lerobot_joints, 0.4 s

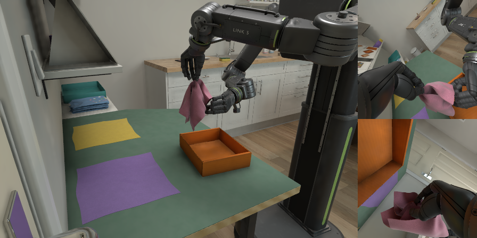R joints 24 23 -67 109 -42 -51 -8, 509 3 172, 93 -30 -21, 30 95 0, 7, tips 13 26 104, 13 54 105, 5 36 63, -8 34 55, -18 33 50. L joints 75 22 -70 80 96 -70 -38, 539 -15 288, 0 -2 -100, 0 100 -2, 0, tips 13 -30 104, 18 -39 105, 6 -40 105, -11 -38 102, -23 -40 92. Torso joints 800. Base. Camera 846 673 435, -31 -88 -37, -94 34 -1
{"right_j1.pos": 23.7, "right_j2.pos": 23.0, "right_j3.pos": -67.4, "right_j4.pos": 108.6, "right_j5.pos": -42.5, "right_j6.pos": -51.4, "right_j7.pos": -8.0, "right_grip.pos": 9, "right_thumb_x.pos": 12.8, "right_thumb_y.pos": 25.5, "right_thumb_z.pos": 104.4, "right_index_x.pos": 13.0, "right_index_y.pos": 54.0, "right_index_z.pos": 105.1, "right_middle_x.pos": 5.2, "right_middle_y.pos": 36.2, "right_middle_z.pos": 62.6, "right_ring_x.pos": -8.2, "right_ring_y.pos": 33.9, "right_ring_z.pos": 55.4, "right_little_x.pos": -18.0, "right_little_y.pos": 32.9, "right_little_z.pos": 50.1, "left_j1.pos": 75.1, "left_j2.pos": 22.3, "left_j3.pos": -70.0, "left_j4.pos": 80.4, "left_j5.pos": 96.4, "left_j6.pos": -70.4, "left_j7.pos": -37.8, "left_grip.pos": 0, "left_thumb_x.pos": 12.6, "left_thumb_y.pos": -30.4, "left_thumb_z.pos": 103.9, "left_index_x.pos": 18.5, "left_index_y.pos": -39.3, "left_index_z.pos": 104.6, "left_middle_x.pos": 6.1, "left_middle_y.pos": -39.6, "left_middle_z.pos": 104.9, "left_ring_x.pos": -10.5, "left_ring_y.pos": -38.4, "left_ring_z.pos": 101.7, "left_little_x.pos": -22.6, "left_little_y.pos": -40.2, "left_little_z.pos": 92.1, "t1.pos": 800.4, "forward.pos": 0.0, "left.pos": 0.0, "turn_left.pos": 0.0}

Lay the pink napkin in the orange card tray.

{"right_j1.pos": 23.9, "right_j2.pos": 23.0, "right_j3.pos": -67.2, "right_j4.pos": 108.2, "right_j5.pos": -42.4, "right_j6.pos": -51.1, "right_j7.pos": -7.8, "right_grip.pos": 0, "right_thumb_x.pos": 12.8, "right_thumb_y.pos": 31.7, "right_thumb_z.pos": 104.4, "right_index_x.pos": 13.5, "right_index_y.pos": 47.9, "right_index_z.pos": 105.2, "right_middle_x.pos": 5.1, "right_middle_y.pos": 36.0, "right_middle_z.pos": 62.0, "right_ring_x.pos": -9.0, "right_ring_y.pos": 33.9, "right_ring_z.pos": 55.5, "right_little_x.pos": -17.8, "right_little_y.pos": 32.7, "right_little_z.pos": 49.9, "left_j1.pos": 75.2, "left_j2.pos": 22.3, "left_j3.pos": -70.0, "left_j4.pos": 80.4, "left_j5.pos": 96.4, "left_j6.pos": -70.4, "left_j7.pos": -37.8, "left_grip.pos": 0, "left_thumb_x.pos": 16.5, "left_thumb_y.pos": -60.4, "left_thumb_z.pos": 88.6, "left_index_x.pos": 14.6, "left_index_y.pos": -22.2, "left_index_z.pos": 95.3, "left_middle_x.pos": 4.0, "left_middle_y.pos": -31.9, "left_middle_z.pos": 100.2, "left_ring_x.pos": -10.5, "left_ring_y.pos": -39.3, "left_ring_z.pos": 101.7, "left_little_x.pos": -23.1, "left_little_y.pos": -40.5, "left_little_z.pos": 92.1, "t1.pos": 800.5, "forward.pos": -0.1, "left.pos": 0.1, "turn_left.pos": 0.0}
